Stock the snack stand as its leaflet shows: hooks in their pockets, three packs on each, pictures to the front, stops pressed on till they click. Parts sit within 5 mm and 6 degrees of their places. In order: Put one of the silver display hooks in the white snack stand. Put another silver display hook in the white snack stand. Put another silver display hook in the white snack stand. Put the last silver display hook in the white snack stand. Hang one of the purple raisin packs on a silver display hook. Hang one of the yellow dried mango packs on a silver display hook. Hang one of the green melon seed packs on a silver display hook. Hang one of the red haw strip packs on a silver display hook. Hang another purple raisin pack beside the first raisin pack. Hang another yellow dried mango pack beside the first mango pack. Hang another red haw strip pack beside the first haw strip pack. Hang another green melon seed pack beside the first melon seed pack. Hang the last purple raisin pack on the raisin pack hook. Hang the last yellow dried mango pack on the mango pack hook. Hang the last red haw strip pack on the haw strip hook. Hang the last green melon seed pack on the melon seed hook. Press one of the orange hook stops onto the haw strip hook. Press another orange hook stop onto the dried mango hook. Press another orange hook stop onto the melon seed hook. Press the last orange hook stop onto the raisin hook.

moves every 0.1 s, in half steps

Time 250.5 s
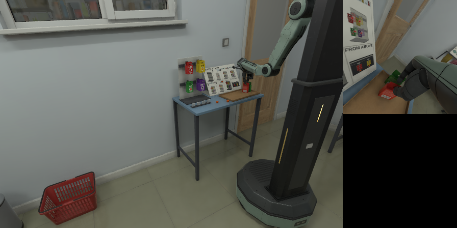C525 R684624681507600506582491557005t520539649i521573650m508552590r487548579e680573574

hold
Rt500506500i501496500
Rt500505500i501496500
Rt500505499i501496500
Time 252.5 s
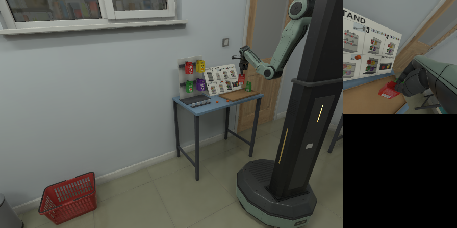C525 R664598670504600502537496593000t519549649i522565650m508554577r486550568e680576564

R417504451492434502500
R417504451495434503500
R417506449495434503500
R417506449493434504500
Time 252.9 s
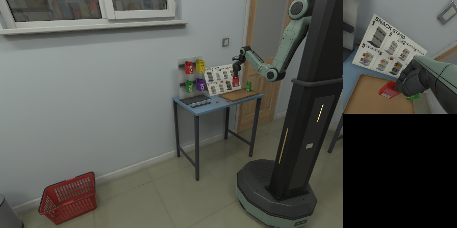C525 R646599658504600499488501599000t519549649i522565650m508554576r486552568e681578557

R417506449493434504500
R417506449495434505500
R417508449495434505500
R418508447495434503500
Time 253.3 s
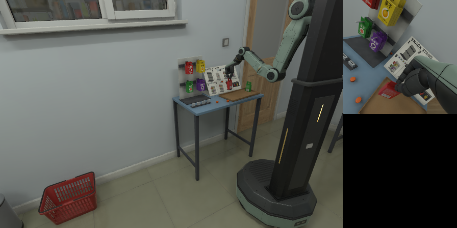C525 R627601647503600497441504580000t519549649i522565650m508554576r486552568e680578556

R418506447495434505500
R418506447495434505500
R420508446495434505500
R420508444495434505500
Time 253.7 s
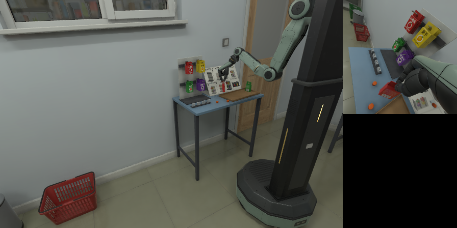C525 R609602635503600497409504541000t519549649i522565650m508554576r486552568e676577560

R420508444495434505500
R422506446496434507500
R421508444496434507500
R421508444496434507500
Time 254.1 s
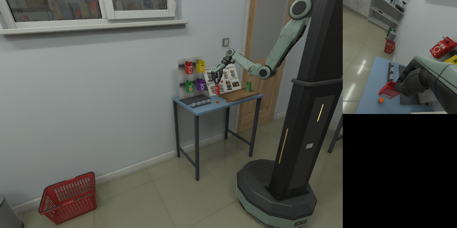C525 R592603622501600496400501491000t519549649i522565650m508554576r486552568e668573566

R423508443496434507500
R423508443498434507500
R423508441498434507500
R425510443496436507500
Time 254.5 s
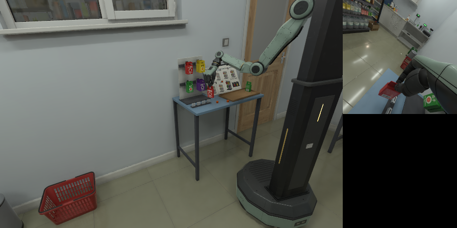C525 R575605610500600495418497443000t519549649i522565650m508554576r486552568e655567573

R430516444496438507500
R438524450498444507500
R448530458500452506500
R468544473499468504500
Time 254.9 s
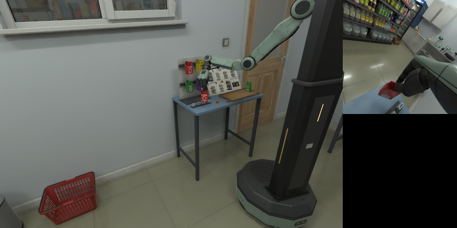C525 R560611598498600493450493414000t519549649i522565650m508554576r486552568e639556577

R486556487499486502500
R497556495499496502500
R500546500
R500534502
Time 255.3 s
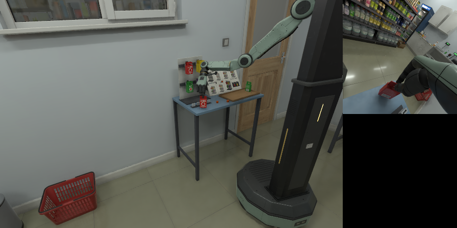C525 R559623596497600491457491410000t519549649i522565650m508554576r486552568e635552579

R500524500
R500514500
hold
hold
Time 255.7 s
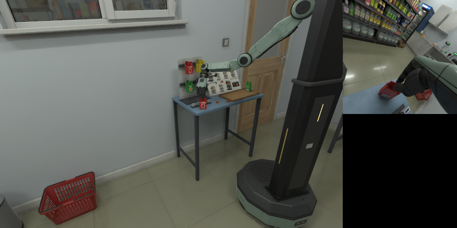C525 R558626597497600491456491411000t520549649i522565650m508554576r486552568e634551579

hold
R500500500t501506498i501494498
R500498500t500502499i500498499
Rt500499500i500501500
R500496500
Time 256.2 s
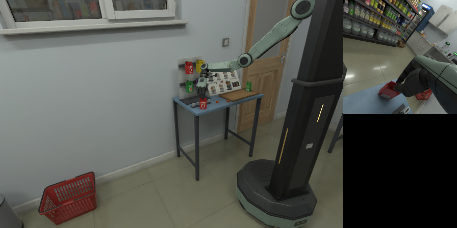C525 R558626597497600492456491411000t519548649i522566650m508554576r486552568e634552579

R500486500t500499500i500501500
R500474500t500499500i500501500
R500462500504504499500t500497500i499503500
R498460499506512500500t500493500i499506500m500500502r500499503
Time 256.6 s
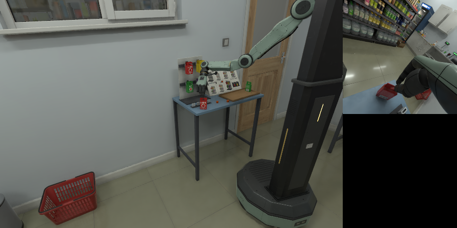C525 R558620597497600493455492411000t519546649i522567650m508554576r486552568e636554578

R497470497511520501500t500490500i499509500m500498508r500498507
R497482495515528502500t500489500i499511500m500499505r500497508
R496494493519536503500t500488500i498511500m500499508r500498508
R496502493524544504500t500488500i498511500m500500506
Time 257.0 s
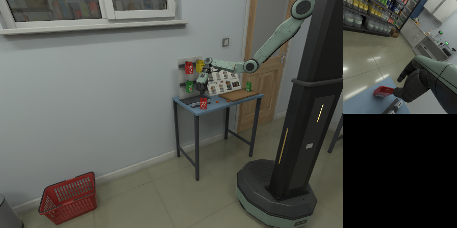C525 R557616596495600505437501422013t519534649i521579650m508553583r486549576e644563569

R496508493526548506500t500488500i499511500r500500503
R496510493529550507500t500488500i499512500
R496512493531552508500t500489500i500512500m500500502r500500501
R498514490531554508500t500489500i500511500
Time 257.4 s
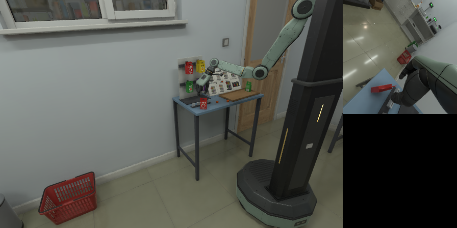C525 R556618596497596528412511453034t519520649i519593650m508553588r486549579e655572556

R500514492529552509500
R500514494529548509500
R500514494527546509500
R500512494525542510500
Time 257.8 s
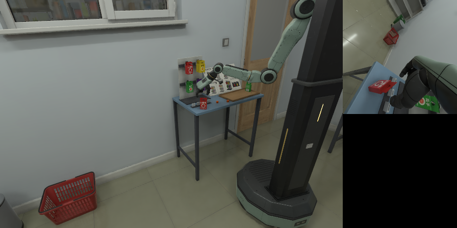C525 R557620595506588546401510493044t519513649i520600650m508553589r486548579e663577545

R501512496525538510500
R501512498523532509500
R501510498518526506500
R501508498514520505500
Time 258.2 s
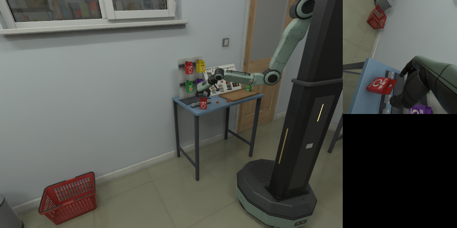C525 R558622595514581557402503519045t519513649i520600650m508553589r486548579e664577541

R501504498509514504500
R502502500505508503500
R500500500
hold
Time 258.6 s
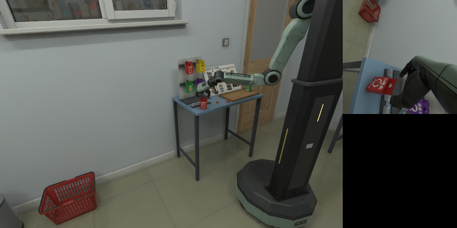C525 R558622595516579560404500527045t519513649i520600650m508553589r486548579e663577540

hold
R502518501500502498500
R505534503500506498500
R504538501
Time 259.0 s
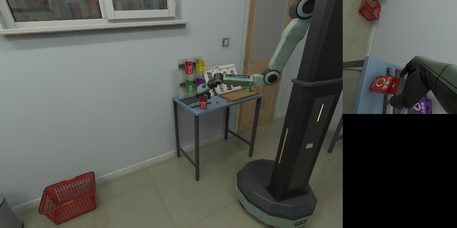C525 R559627595518579559404501529045t519513649i520600650m508553589r486548579e663577540

R502536500500502500500
R502532500
R500524500
R500512500
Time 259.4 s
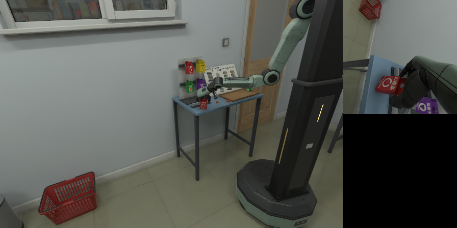C525 R559634595519579559404501530045t519513649i520600650m508553589r486548579e662577540

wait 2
Rt501504500i500499500
R502502500500500502500t501507500i500496500
hold
Rt500505500i500496500
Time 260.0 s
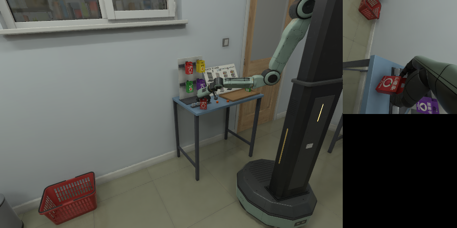C525 R559634595518579559404500530038t520518649i520597650m508553589r486548579e663577540

Rt500504500i500495500
Ri500495500
Rt500499500i500499500
Rt500503499i500496499m500500499r500500499
Rt500508499i501492499m500500496r500500497
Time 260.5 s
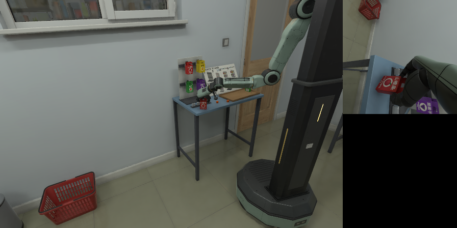C525 R559634595518579559404500530035t520520649i519594650m508553589r486549579e663577540

Rt500511499i501490499r500500496
R500496500m500500496
R500478500t500511499i501490499m500500496r500500497
R500458502i501489499m500500496r500500497
